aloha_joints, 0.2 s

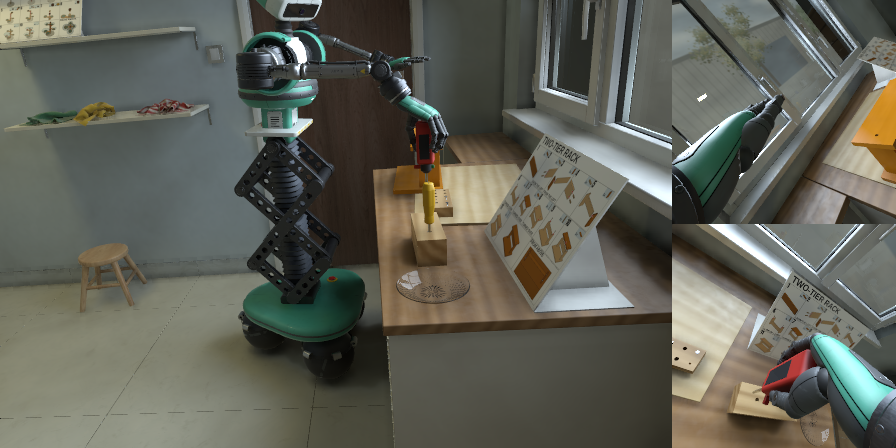R joints 109 87 -110 90 82 -49 15, 511 -523 995, 0 0 -100, 99 -14 0, 35, tips 15 23 124, 23 73 126, 5 73 125, -13 73 121, -27 69 110. L joints 36 111 -52 118 30 24 57, 462 342 1079, 54 -33 -78, -61 48 -63, 29, tips 55 -104 74, 27 -144 97, 4 -153 102, -18 -145 97, -40 -123 85. Torso joints 294. Base. Camera 519 -1814 1291, -19 92 -36, 98 17 -9
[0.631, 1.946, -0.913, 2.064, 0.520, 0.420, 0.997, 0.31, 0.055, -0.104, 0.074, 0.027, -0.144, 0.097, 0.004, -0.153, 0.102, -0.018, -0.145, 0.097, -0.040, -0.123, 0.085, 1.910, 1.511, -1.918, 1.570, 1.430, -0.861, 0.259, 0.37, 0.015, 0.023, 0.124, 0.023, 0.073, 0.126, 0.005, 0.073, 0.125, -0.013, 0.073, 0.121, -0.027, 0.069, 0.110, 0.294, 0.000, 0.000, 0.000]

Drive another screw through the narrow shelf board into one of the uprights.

[0.632, 1.947, -0.915, 2.064, 0.521, 0.421, 0.995, 0.31, 0.056, -0.105, 0.074, 0.026, -0.144, 0.097, 0.004, -0.153, 0.102, -0.018, -0.145, 0.098, -0.040, -0.122, 0.086, 1.878, 1.476, -1.898, 1.625, 1.499, -0.830, 0.149, 0.21, 0.017, 0.070, 0.101, 0.020, 0.044, 0.116, 0.005, 0.056, 0.119, -0.012, 0.065, 0.120, -0.027, 0.069, 0.110, 0.294, 0.000, 0.000, 0.000]
